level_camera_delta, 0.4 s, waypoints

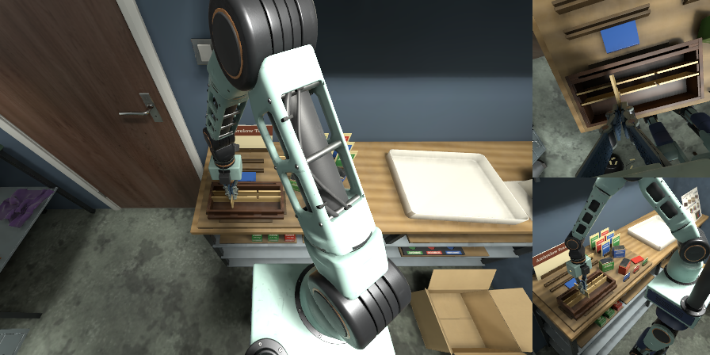R -127 666 388, 0 100 -7, 100 0 0, 3. Base. Head 0 55. Camera 1581, 0 82 57, 100 0 0

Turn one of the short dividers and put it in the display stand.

R500508501500500500498 B500500500
